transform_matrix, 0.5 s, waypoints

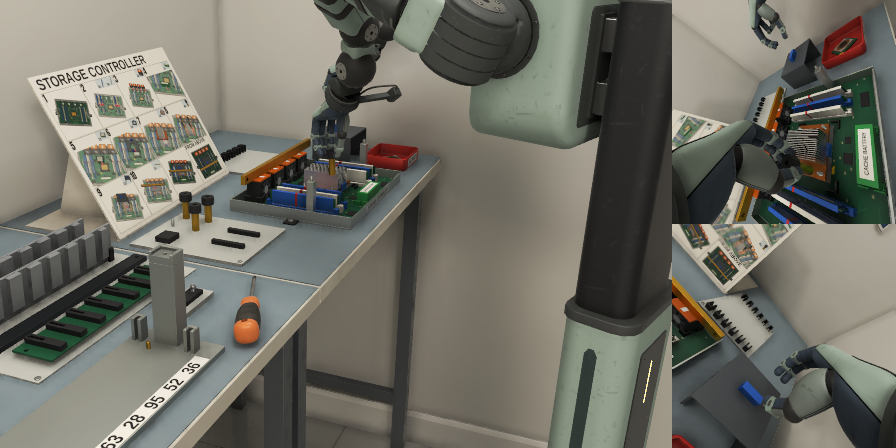R 672 -252 134, 1 0 -100, 94 35 1, 28, tips 12 19 104, 20 60 105, 5 59 105, -8 34 56. L 477 -3 98, -1 0 -100, -94 34 1, 13, tips 13 -26 104, 18 -51 105, 3 -52 105, -11 -46 102. Base. Camera -434 1052 481, 61 -71 -36, -75 -66 2
right matrix: -0.345 0.938 0.010 0.672 0.938 0.345 0.002 -0.252 -0.002 0.010 -1.000 0.134; gripper: 0.028; thumb: 0.012 0.019 0.104; index: 0.020 0.060 0.105; middle: 0.005 0.059 0.105; ring: -0.008 0.034 0.056
left matrix: -0.344 -0.939 -0.006 0.477 -0.939 0.344 0.003 -0.003 -0.001 0.006 -1.000 0.098; gripper: 0.013; thumb: 0.013 -0.026 0.104; index: 0.018 -0.051 0.105; middle: 0.003 -0.052 0.105; ring: -0.011 -0.046 0.102
base: 0.000 0.000 0.000

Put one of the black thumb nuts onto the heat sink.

right matrix: -0.346 0.938 0.009 0.672 0.938 0.346 0.001 -0.251 -0.002 0.009 -1.000 0.134
left matrix: -0.344 -0.939 -0.004 0.477 -0.939 0.344 -0.001 -0.003 0.003 0.003 -1.000 0.082; gripper: 0.000; thumb: 0.014 -0.041 0.099; index: 0.017 -0.042 0.102; middle: 0.004 -0.047 0.103; ring: -0.011 -0.047 0.102
